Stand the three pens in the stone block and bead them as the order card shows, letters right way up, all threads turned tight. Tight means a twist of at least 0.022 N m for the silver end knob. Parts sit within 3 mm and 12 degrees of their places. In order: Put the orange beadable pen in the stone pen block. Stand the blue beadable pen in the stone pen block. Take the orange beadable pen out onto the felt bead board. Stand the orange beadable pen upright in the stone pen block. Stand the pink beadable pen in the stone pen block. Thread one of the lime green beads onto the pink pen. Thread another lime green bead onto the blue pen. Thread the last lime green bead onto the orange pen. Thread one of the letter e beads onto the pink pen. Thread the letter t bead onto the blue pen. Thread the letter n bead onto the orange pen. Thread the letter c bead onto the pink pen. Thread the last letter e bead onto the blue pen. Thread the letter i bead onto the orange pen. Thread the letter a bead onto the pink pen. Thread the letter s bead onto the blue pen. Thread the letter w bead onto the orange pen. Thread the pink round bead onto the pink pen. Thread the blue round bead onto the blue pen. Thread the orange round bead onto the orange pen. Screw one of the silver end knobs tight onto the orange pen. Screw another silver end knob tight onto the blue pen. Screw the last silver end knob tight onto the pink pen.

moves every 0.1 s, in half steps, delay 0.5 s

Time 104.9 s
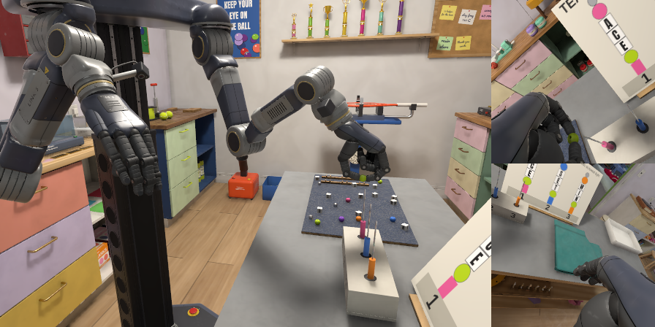C516 R451541372500600500576500435096t515488623i521606624m504606625r487607622l472604602e380548396 L561559411500600500403500524003t518467606i518442608m506456568r490459561l478460555e496547474

L499508502
L499506502
hold
L499502502
hold
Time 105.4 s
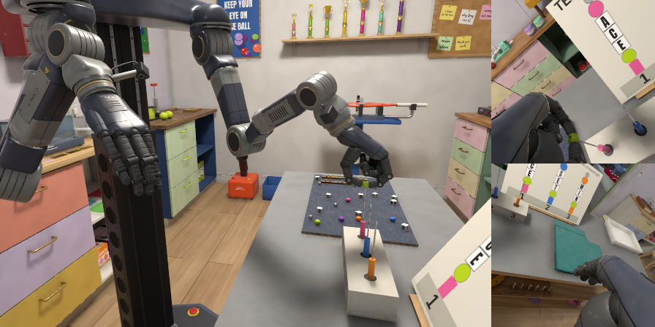C516 R451541372500600500576500435096t515488623i521606624m504606625r487607622l472604602e380548396 L562563409500600500403500524003t518467606i518442608m506456568r490459561l478460555e496547474

hold
hold
L501506503
L502514501
L501522498
